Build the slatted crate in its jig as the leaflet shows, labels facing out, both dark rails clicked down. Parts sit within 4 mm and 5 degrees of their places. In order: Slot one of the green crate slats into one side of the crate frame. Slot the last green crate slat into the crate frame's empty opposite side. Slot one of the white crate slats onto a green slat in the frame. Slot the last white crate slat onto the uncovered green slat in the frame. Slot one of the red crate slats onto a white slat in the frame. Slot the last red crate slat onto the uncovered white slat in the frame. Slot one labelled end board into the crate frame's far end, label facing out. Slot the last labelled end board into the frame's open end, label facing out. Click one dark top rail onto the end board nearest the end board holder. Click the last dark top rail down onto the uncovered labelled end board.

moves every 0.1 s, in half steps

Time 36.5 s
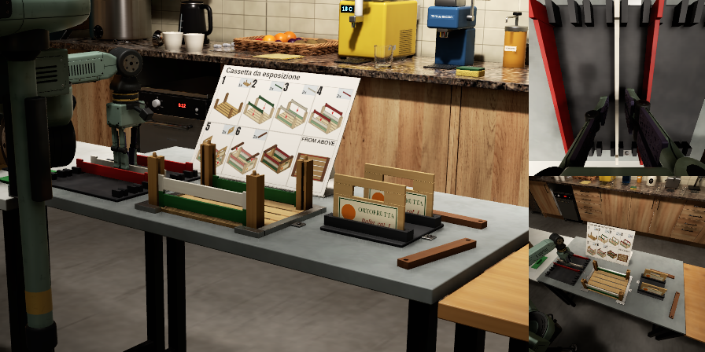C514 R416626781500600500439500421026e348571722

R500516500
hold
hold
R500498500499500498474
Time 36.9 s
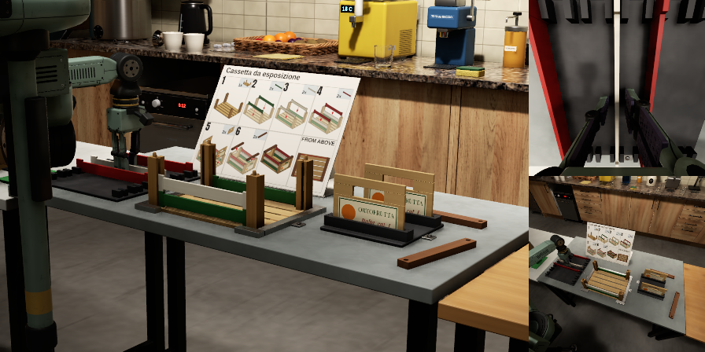C514 R416628781500600500439500421026e348572722

hold
hold
hold
hold
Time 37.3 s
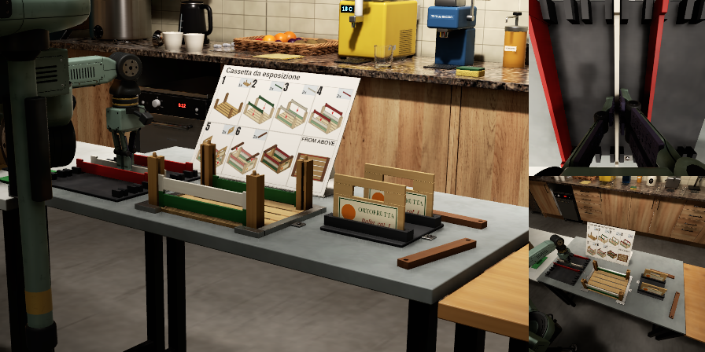C514 R416628781500600500439500421006e348572722

hold
hold
hold
hold
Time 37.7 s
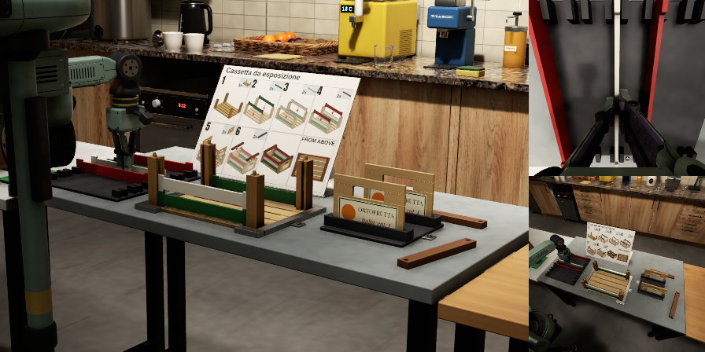C514 R416628781500600500439500421005e348572722

hold
R500478500
R500452500
R502424499
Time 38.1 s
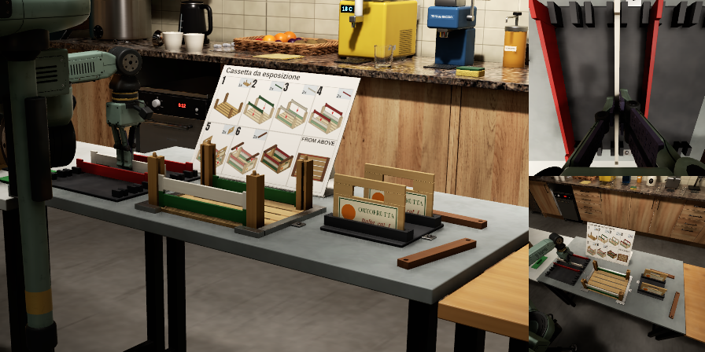C514 R416625782500600500439500420005e348569722

R506406495
R518400488
R534406478501500502500
R555422466
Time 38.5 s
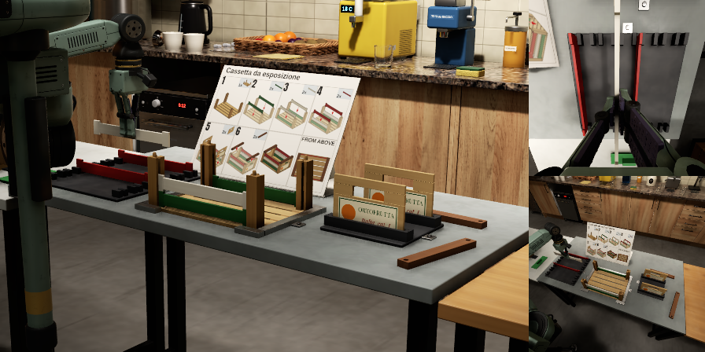C514 R419605780500600500439500421005e352559721

R573440454
R583466447
R589486445
R592496442499500498500
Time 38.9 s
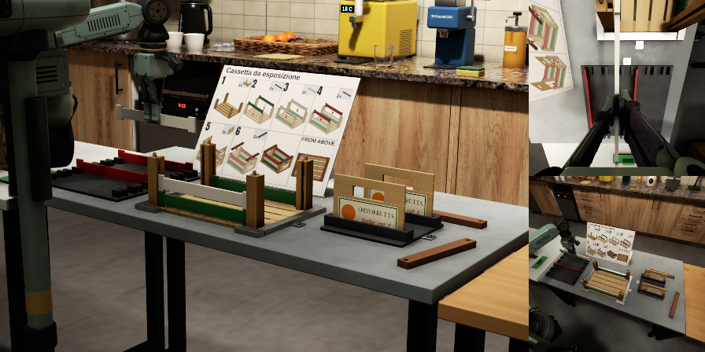C514 R438593767499600501439500421005e361553724

R592498442
R593500441
R592500442
R592500442
